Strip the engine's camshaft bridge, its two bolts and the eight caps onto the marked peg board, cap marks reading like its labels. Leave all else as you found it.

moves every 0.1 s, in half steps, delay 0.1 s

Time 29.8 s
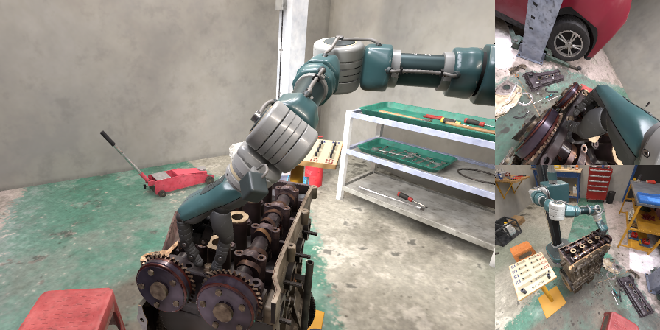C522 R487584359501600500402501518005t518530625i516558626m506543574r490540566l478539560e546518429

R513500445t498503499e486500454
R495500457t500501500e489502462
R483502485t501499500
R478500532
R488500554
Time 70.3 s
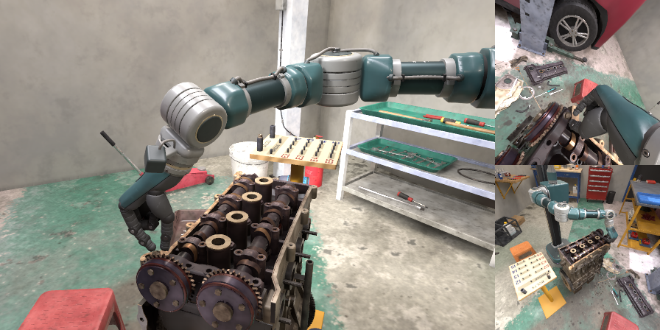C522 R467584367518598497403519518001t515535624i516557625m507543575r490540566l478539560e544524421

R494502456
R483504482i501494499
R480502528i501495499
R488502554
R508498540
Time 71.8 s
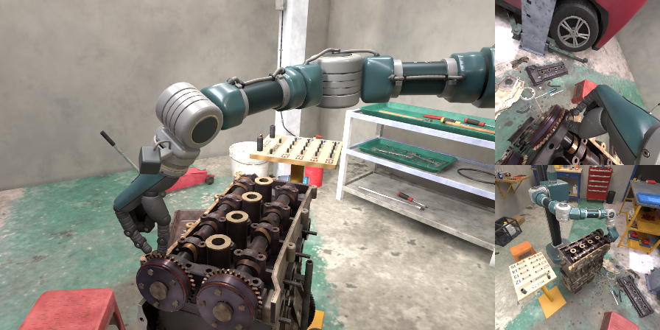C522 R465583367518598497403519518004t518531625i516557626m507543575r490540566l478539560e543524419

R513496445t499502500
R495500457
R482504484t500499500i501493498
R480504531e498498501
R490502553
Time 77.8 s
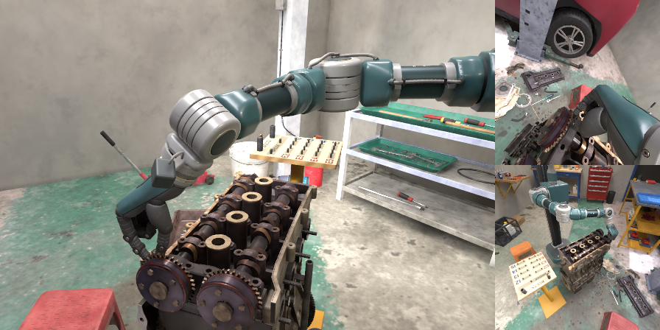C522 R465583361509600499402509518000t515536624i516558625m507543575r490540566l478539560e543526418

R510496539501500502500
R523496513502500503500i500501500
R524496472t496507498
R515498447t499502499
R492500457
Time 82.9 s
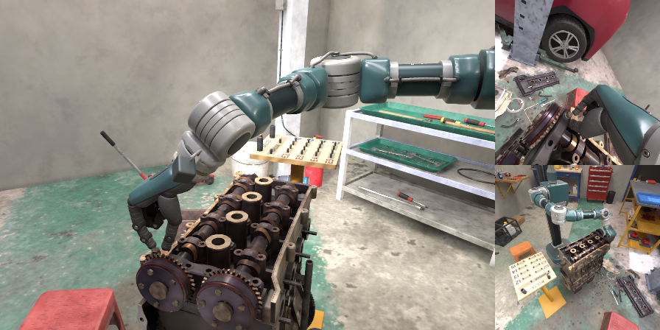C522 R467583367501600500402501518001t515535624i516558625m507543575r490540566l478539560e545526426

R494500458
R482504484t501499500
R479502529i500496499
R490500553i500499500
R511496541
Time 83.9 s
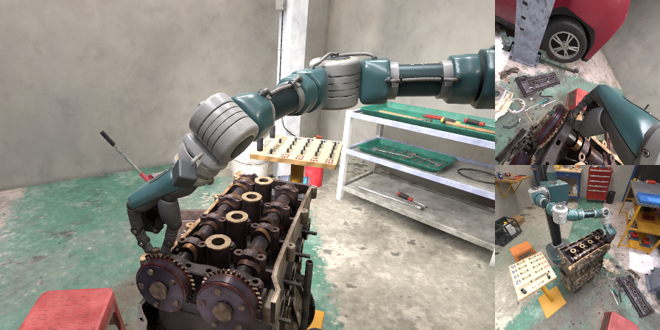C522 R468582362500600500402500518002t514536625i515564627m507543575r490540566l478539560e544526423

R480502531
R489502556
R508494540
R522498514t494505498
R523498470t496506498
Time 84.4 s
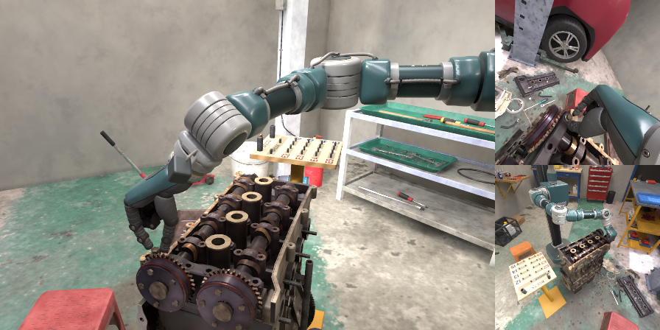C522 R466583367501600500402501518003t516533625i516558626m507543575r490540566l478539560e545526425

R513498445t499502499
R495498457t500499500
R482502484t501499500
R479502529i501496499
R488500554e508496533
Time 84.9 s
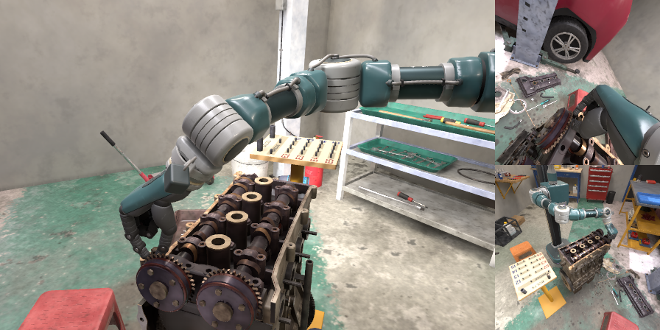C522 R465583361501600501402501518001t515535624i516558626m507543575r490540566l478539560e543526421

R509498542t499501500i499500500
R522498514i500501500
R523500470t495507499
R513498445t499502500
R494498458i500499500
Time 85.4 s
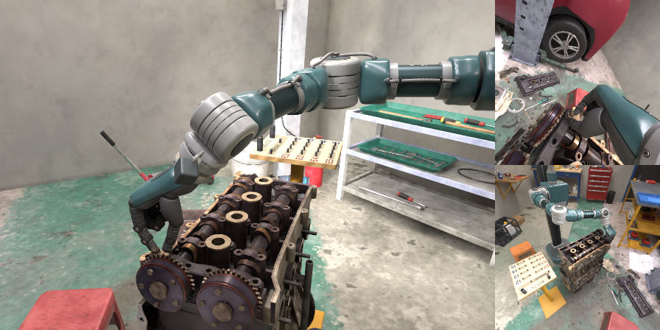C522 R468582365501600500402500519002t514536624i515562626m507543575r490540566l478539560e545526425

R483502485i501494499
R480500531i500496499
R491500554i500499500
R509498542
R522500514e507496522
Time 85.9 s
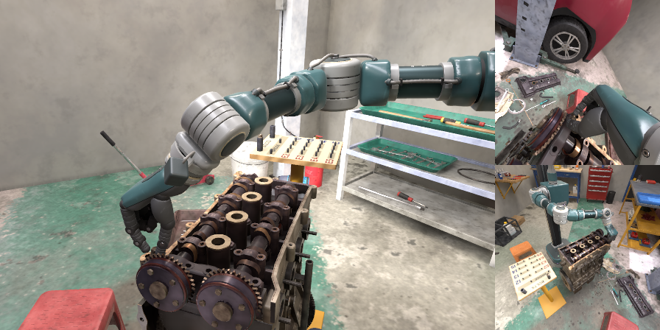C522 R466582367501600500402501518005t517531626i516558626m507543575r490540566l478539560e545527425

R523500470t496506498e497496488
R515498444t499501499e489496462
R494500458
R482502484t501499500i501494498
R479500529i501495498
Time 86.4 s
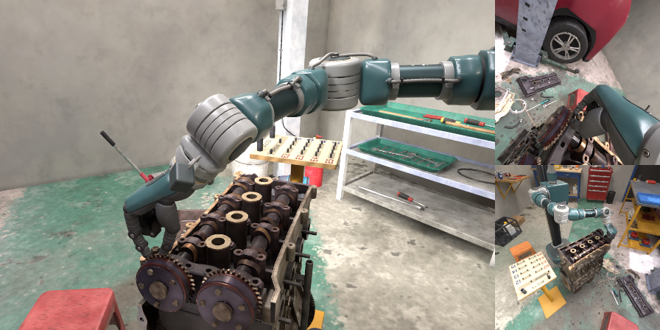C522 R467582360501600500402501518001t514536624i516560626m507543575r490540566l478539560e544526421

R490498553i500499499
R511498541i500501500
R522500514
R521500471t495506499
R513498445t499502500e490496463
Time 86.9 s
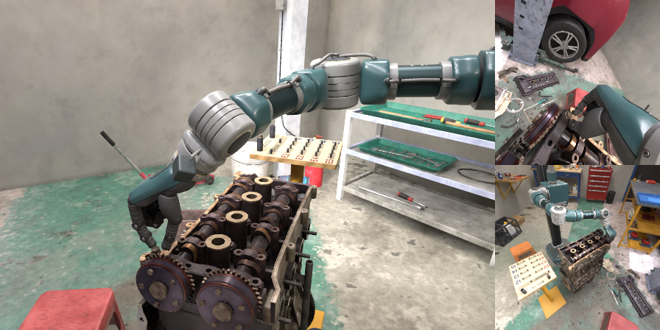C522 R467582367501600500402501518001t515534624i516558625m507543575r490540566l478539560e545526426

R495498457
R482500484i501494499
R480500531
R489500556
R509500542t499500500
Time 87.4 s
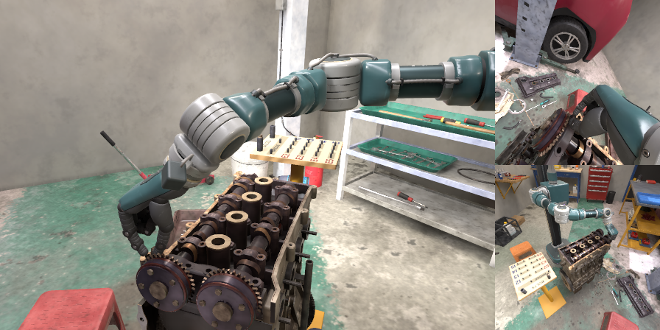C522 R465582363501600500402501517002t519534625i516558625m507543575r490540566l478539560e544526421

R522500514
R523500470t495506498
R513498445t499502499e490494463
R495498457
R482502484
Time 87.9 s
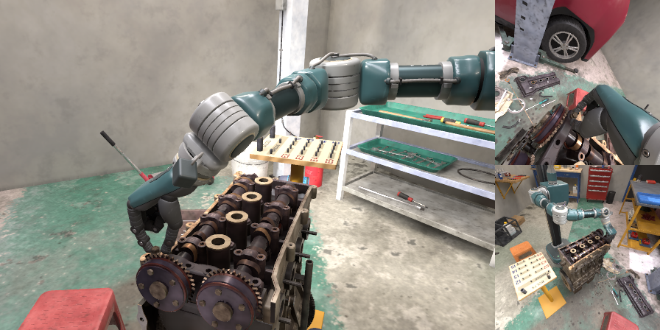C522 R468582362500600500402500518003t514536624i515564627m507543575r490540566l478539560e544526424

R481500530i501496499
R494498555i500499500
R505498547t499500500
R507500529
Rt498504499
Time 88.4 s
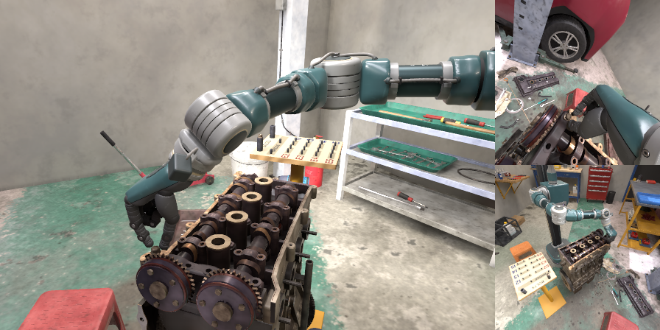C522 R466582368501600500402501518002t515534625i516558625m507543575r490540566l478539560e545526426

R505500497t500501500
hold
hold
hold
R509498492
R514498481
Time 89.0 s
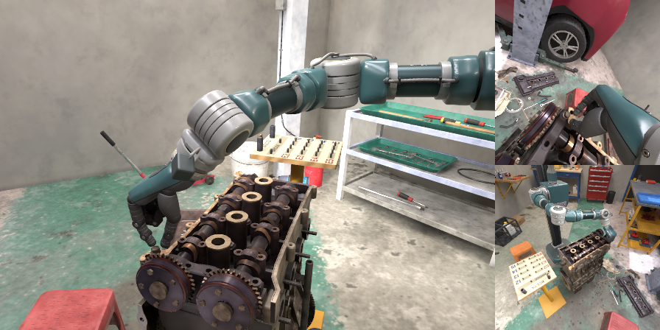C522 R466582368501600500402501518000t515535624i516558626m507543575r490540566l478539560e545526427

R514498459
R509500446
R495500457
R482502488e494498477
R478500532e500494507
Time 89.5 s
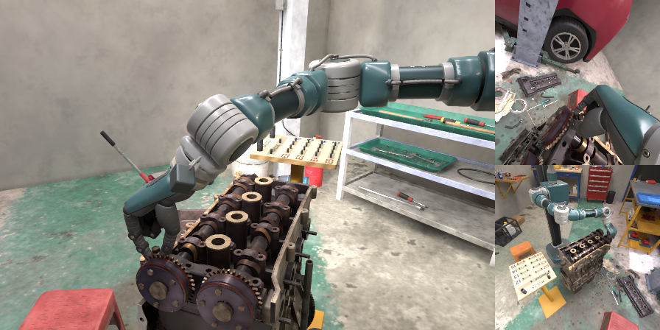C522 R467582360501600501402501518001t515535624i516559626m507543575r490540566l478539560e544527421

R490500553
R510498539
R522500511t496505499
R522500465
R513500445
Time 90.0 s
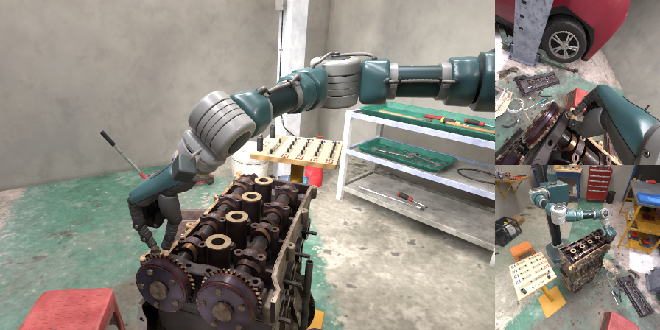C522 R468582366501600500402501518001t515535625i516558626m507543575r490540566l478539560e545526426

R495500457
R482502488
R481498532
R494500555
R505500547e511498538
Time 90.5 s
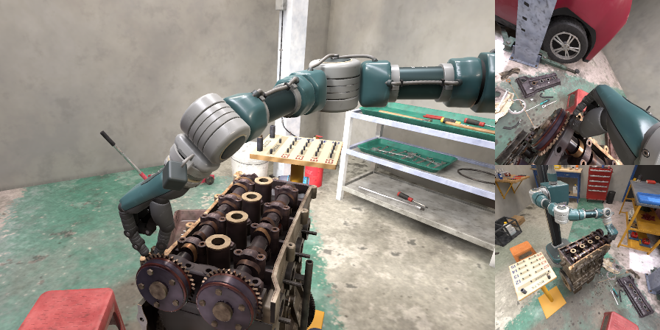C522 R465582363501600500402501518003t517533625i516558626m507543575r490540566l478539560e544527421

R507500524e507496522
R507500500e501494504
R507502496
hold
hold
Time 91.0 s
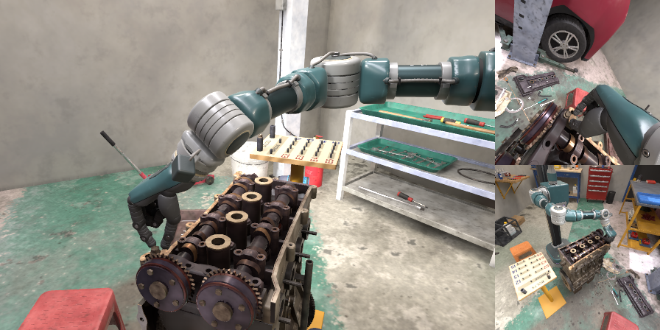C522 R466583368501600500402501518000t515535625i516558626m507543575r490540566l478539560e545526427

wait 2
R503498498500502500500t500495500i499505500
R503494498500506500500t500493500i499507500
R504494495500508500500
R502498492500510500500
R500500486500510500500
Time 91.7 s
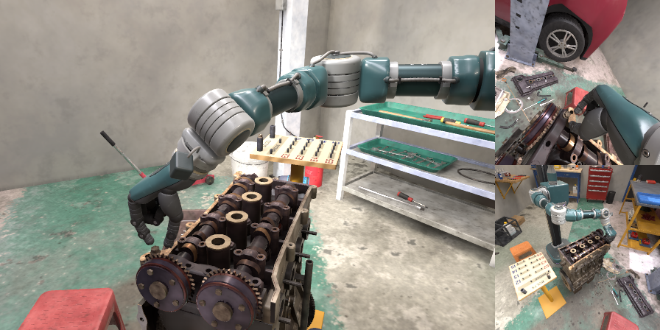C522 R467582368501600500402501521009t515530625i515564625m507543575r490540566l478539560e545525426

R500500483500510500500
R500498483
R500500486500504500500
hold
R502500496
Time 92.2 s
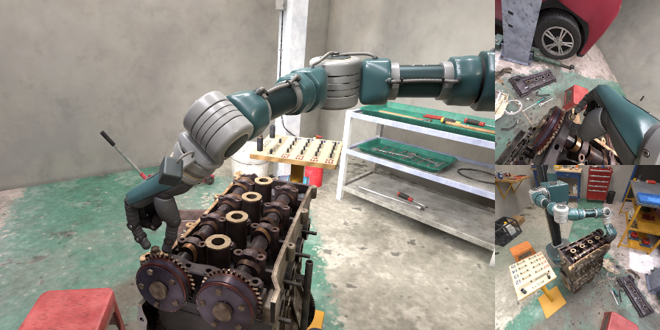C522 R466582364501600500404501528010t515529624i515565626m507543575r490540566l478539560e544525422

hold
hold
R502500499t501506500i501494500
R502502499
Rt500506500i500494500
Rt500505500i501494500
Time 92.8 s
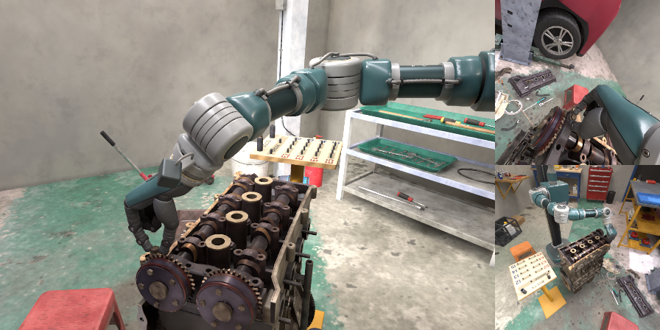C522 R466582364501600500404501528003t515533625i516560626m507543575r490540566l478539560e544526421

Rt500504499i501495499
Rt501513495i502486494m500500497r500501498l501500498
Rt503522490i504478489r500500497
Rt503525489i505476488m500500497l501500497
Rm500500497r500500497
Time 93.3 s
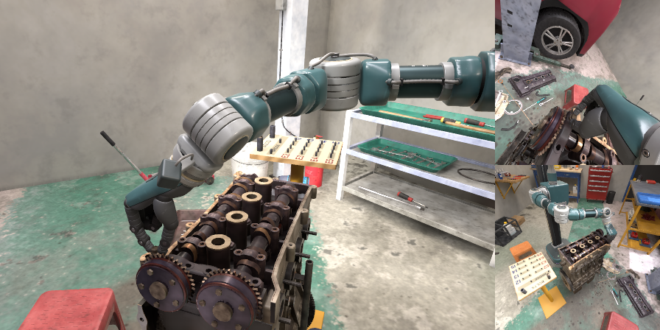C522 R466582364501600500404501528000t515535624i516557625m507544572r490540564l479539558e544526421

Ri504477490m500500497r500500497l501500498
Rm500500497r500500497l500500498
Rm500500497r500500497l500500498
hold
Ri503476489m500500497r500501497l500501498
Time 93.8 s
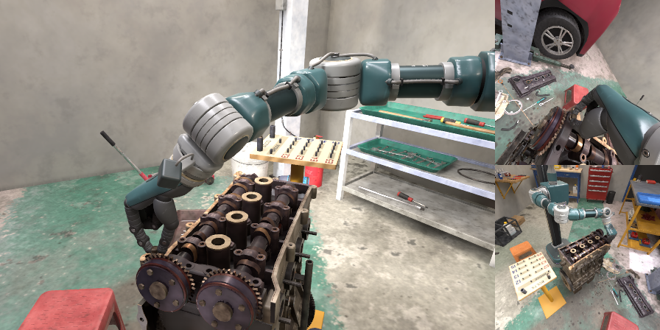C522 R466582364501600500404501528000t514537623i518557625m507544568r491540560l479540554e544526421

R502498499500496500500
R502496499500490500500t506523491m500500497l500501498
R502494499500486500500r499501499l500501498
R502492499500486500500
R502490499m500501498r499501499l500501499
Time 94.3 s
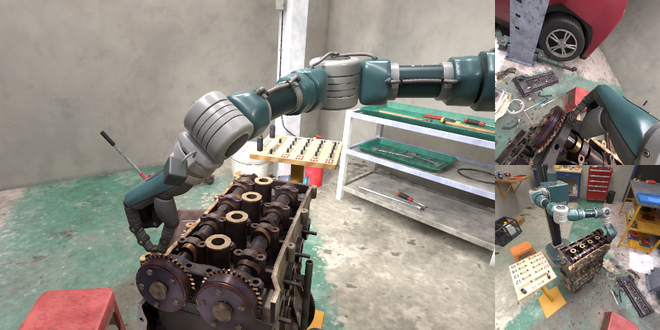C522 R466582364501600500402501521000t515536624i516557625m507544564r490541557l478541552e544526423

R502488499500496500500
R502488499
R502486499t503524490r500501499
hold
hold
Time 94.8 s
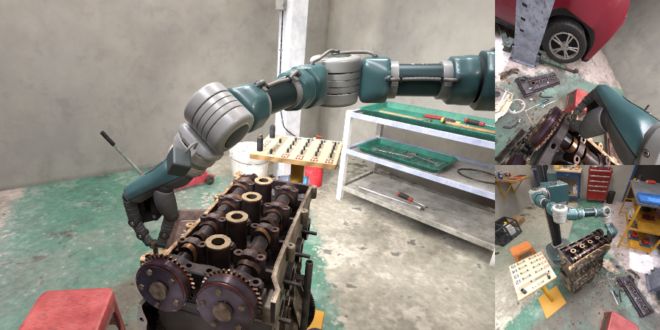C522 R466579364501600500402501518000t516536624i516557625m507545562r490542556l478542551e544525424

hold
hold
hold
R502486499t504521492i504479491
R502468499t503520493i503481492
R504444507t503518493i503483492
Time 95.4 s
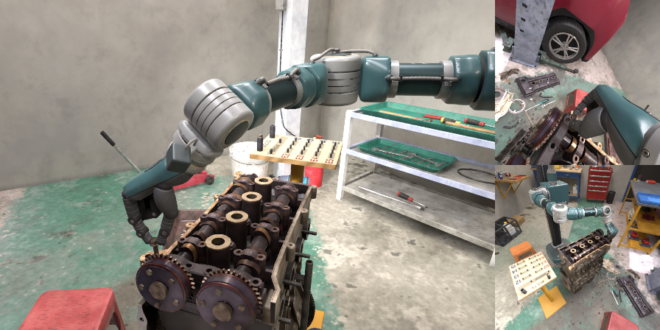C522 R466577364501600500402501518000t516536624i516557625m507545562r490543556l478542551e544524424

R512432521t503517494i503483493e506460523
R525430558500502500500i503484494
R538440595t502516494i503484494
R548462620500504500500i503484494
R550476628t502515495e560488609
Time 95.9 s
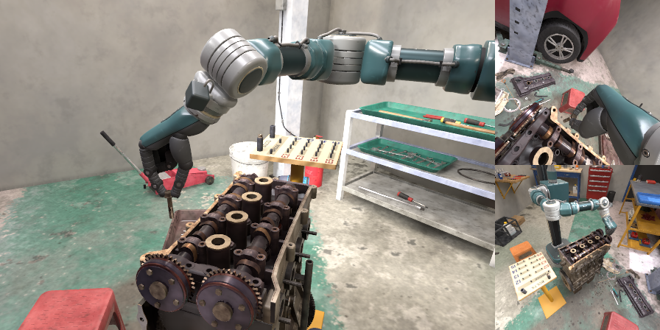C522 R472562378501600500402501519000t516536624i516557625m507545562r490543556l478542551e548516435

R553490628502504499500
R553494628i502484494
R553498628500504500500i502485494
R552500629500504500500t502515495e591502588
R552500629
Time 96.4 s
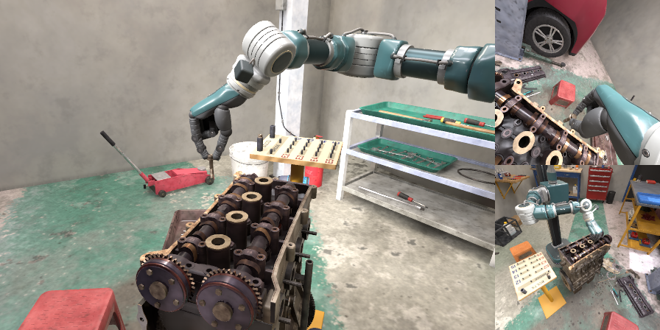C522 R485560412500600500403500523000t516536624i516557625m507545562r490543556l478542551e567516462

R553498628502504499500
R553500628
R552498629501504502500
R552500629501504502500e599504542
R553498628500504500500e596504534
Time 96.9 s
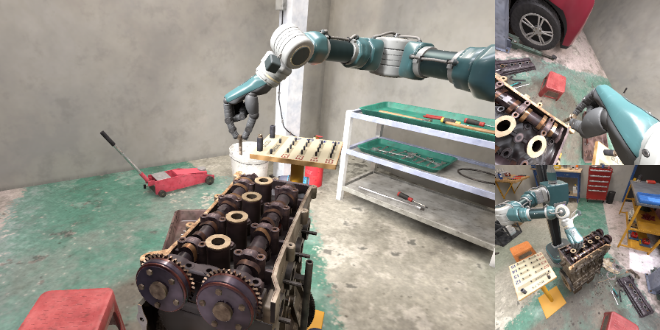C522 R499560446500600501403499526000t516536624i516557625m507545562r490543556l478542551e593518480

R552498629502504499500e590504526
R552500629502504499500e586502519
R552500629501504502500
R554498630501504502500
R554498630500504500500
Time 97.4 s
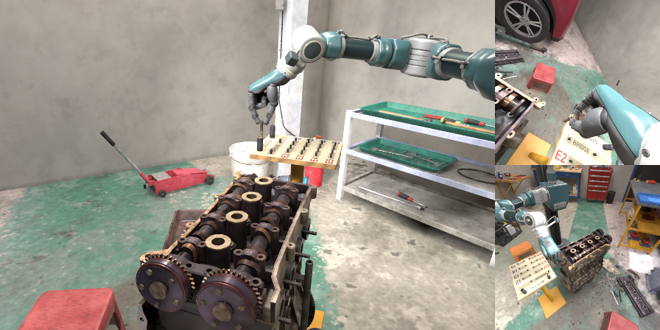C522 R512560480499600501404499529000t516536624i516557625m507545562r490543556l478542551e616518486

R552498629502504499500
R550500628
R550502623501502502500
R545504609e519498497
R537504591
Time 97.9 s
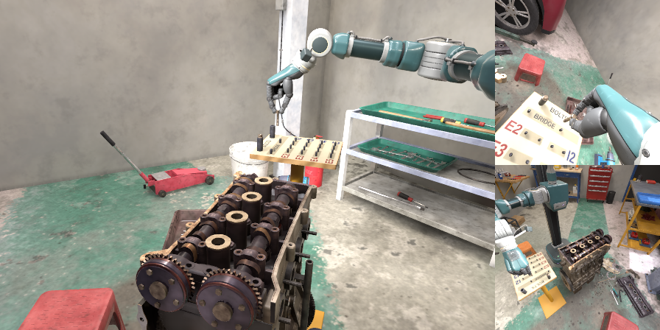C522 R527561516499600501405499532000t516536624i516557625m507545562r490543556l478542551e629520487

R526508560
R515508533
R508504512
hold
R501498497
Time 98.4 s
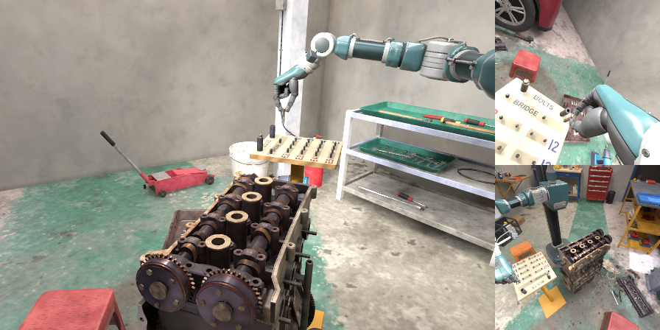C522 R531562526499600501405499532000t516536624i516557625m507545562r490543556l478542551e630520487

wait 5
R502498496
hold
hold
hold
R499498498502500503500
R497498499510502510500
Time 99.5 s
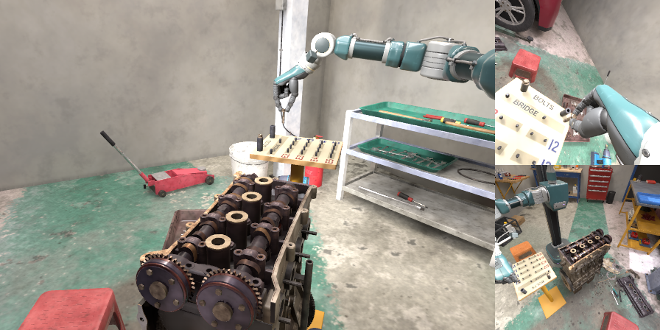C522 R531562526499600501405499532000t516536624i516557625m507545562r490543556l478542551e630520487

R497500502514502517500
R497502502515500522500
R496504501511500519500
R493502500508500519500
R492504498507500517500
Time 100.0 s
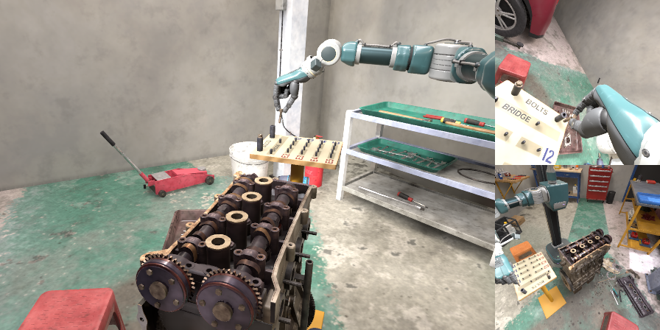C522 R529563527485598511407483532000t516535624i516557625m507545562r490543556l478542551e636521486

R493504500507500517500
R494506499505500518500
R497506499506500520500
R499508498507500517500
R501506497504500509500
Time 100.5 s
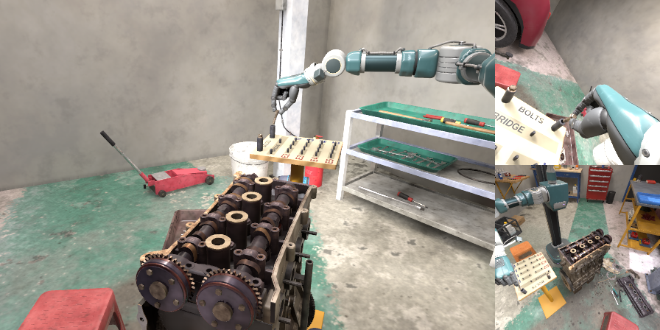C522 R526564528470594516411466530000t516535624i516557625m507545562r490543556l478542551e640522486

R499506496
hold
R502502496
R504500495
R507502496
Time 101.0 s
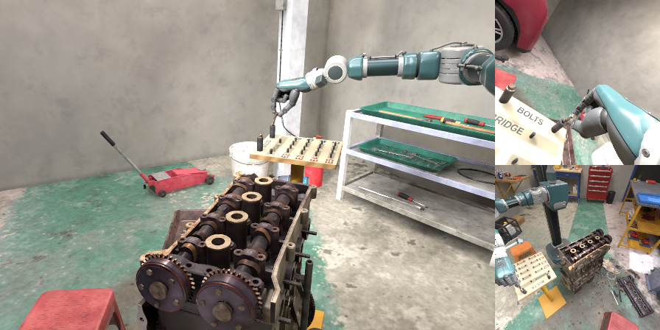C522 R526566528466592518412462530000t516535624i516557625m507545562r490543556l478542551e641522485

R508500494
R505500497499500496500t501515495
R496496498495500486500
R488496501493500478500
R486498500492500474500
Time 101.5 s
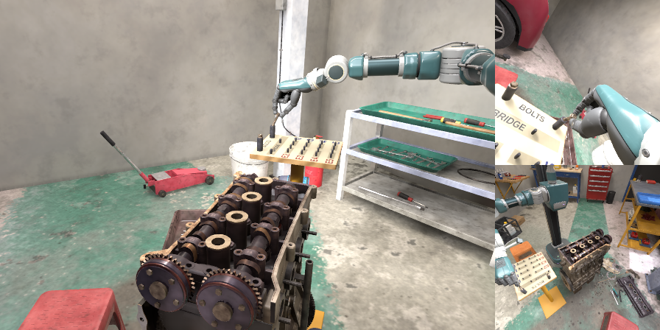C522 R527567528470594517411466530001t516535624i516557625m507545562r490543556l478542551e640522486

R487498502493500476500
R487496502493500478500
R488500503493500478500
R488502503494500480500
R491502501495500482500
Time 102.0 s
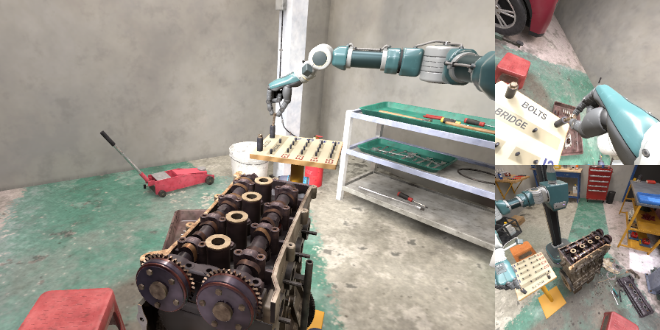C522 R524567529490599509406487531001t515535624i516557625m507545562r490543556l478542551e628522487

R494498499
hold
hold
hold
R501510497
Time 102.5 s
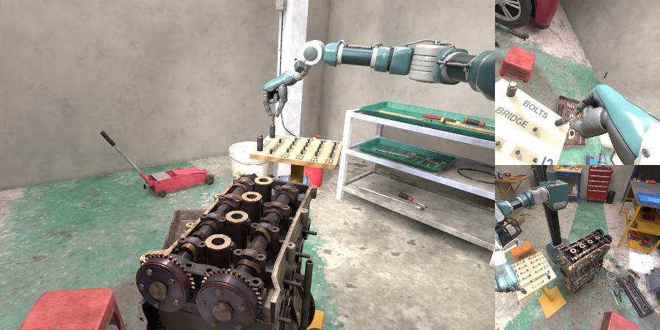C522 R522567529498600507405496532001t515535624i516557625m507545562r490543556l478542551e622522487

R502520496e498500501
R502526496e498500501
R501522497
R501520497
R501514497
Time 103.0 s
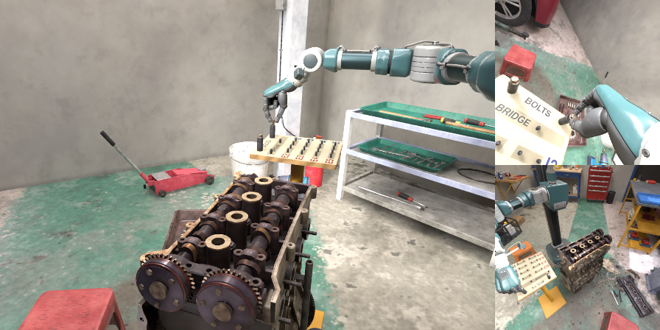C522 R522573529498600507405496532001t515535624i516557625m507545562r490543556l478542551e622522487

R502510496
R502506496
hold
hold
hold
Rt501508498i501492498
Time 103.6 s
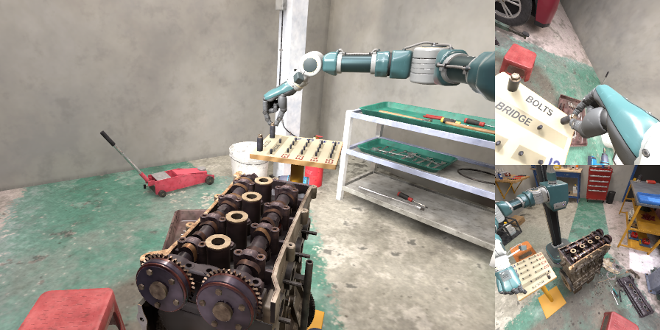C522 R523575529498600507405496532000t515536624i516557625m507545562r490543556l478542551e623523487

Rt501500500i500499500
Rt500499500i500501500
Rt500498500i500501500
Rt500498500i500502500
R502498499t500497500
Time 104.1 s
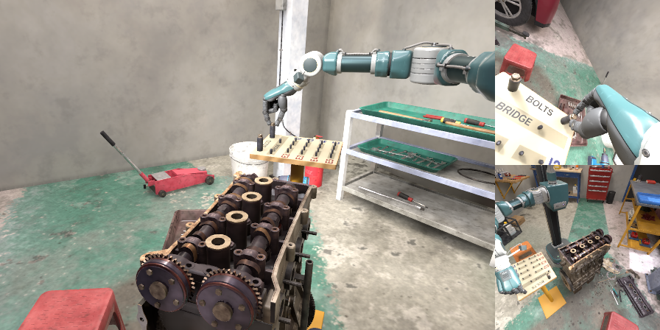C522 R523575529498600507405496532004t515533624i516559626m507545562r490543556l478542551e623523487

Rt500494500i499507499m500499504r500500503l500499503
Rr500499504
Rm499499508r500498507l501498506
Ri500502500m499500504l500499503
Rm500500503r500500504l500500503
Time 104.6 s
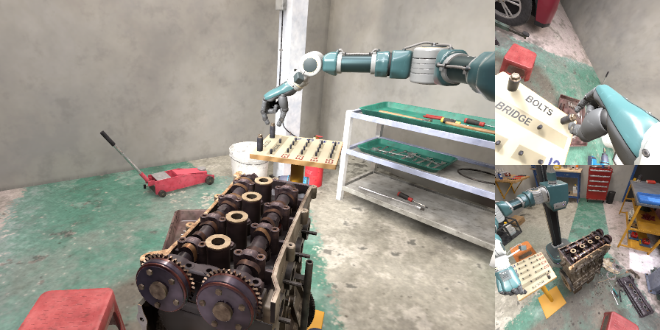C522 R523575529498600507405496532012t515527624i515567625m506543568r490541561l478540556e622523487

Rm500500502r500500502l500500502
Rr500500502
Rm500500502
Rm500500502r500500502l501500501
R501490494t501498500i500501500m500500502
R500478493m500500502
R495470472500496500500t500498500m500501502l500499501
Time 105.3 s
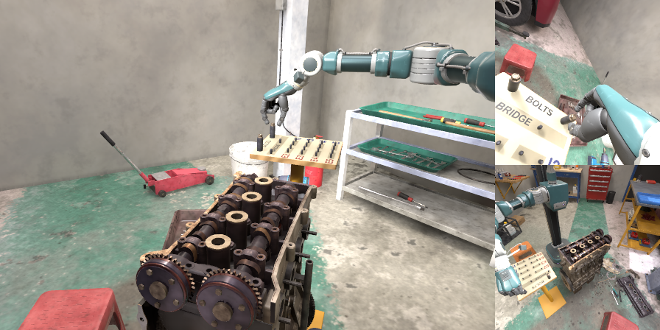C522 R522573529498600507405496532015t515526624i515568625m506543573r490541566l479540559e623523487

R489476437500488500500
R481484401499480498500
R476490379499474498500
R474494365499470498500
R473498361499466498500e487494502
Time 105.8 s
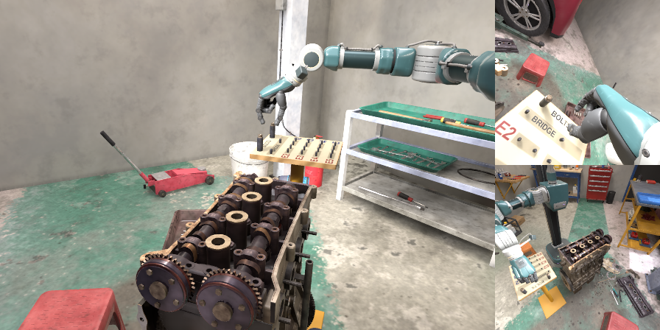C522 R518570508497600506401496517016t515525624i515568625m506544574r490541566l478539560e624522487

R473498361499464498500
R472496362499462498500
R472500362498460497500
R473500364498458497500
R473498364499458498500e447500493
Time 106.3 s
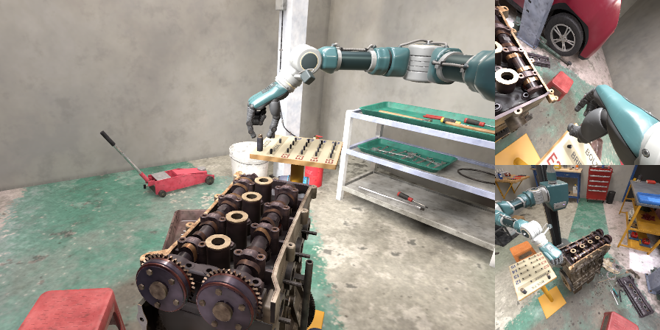C522 R510570472498600504401499483016t515525624i515568625m506544574r490541566l478539560e618522486

R473496364499456498500e439498488
R472496362499456498500e428500483
R472500362498456497500e422506478
R473500364499456498500e422506473
R473498364499456498500e413506465
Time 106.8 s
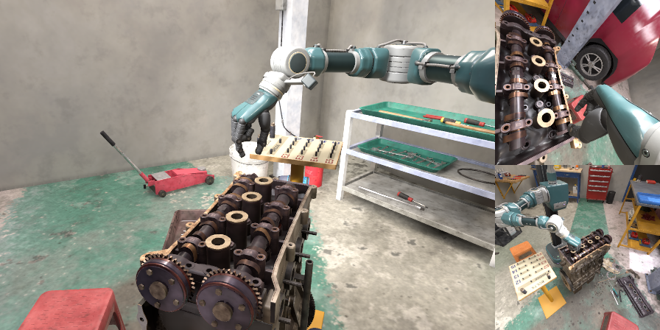C522 R503569437498600503415500447016t515525624i515568625m506544574r490541566l478539560e600522483

R474498363499458498500e410508457
R472498362498460497500e411506451
R473498364497462499500e410504442
R473498364499462498500
R473498364499464498500
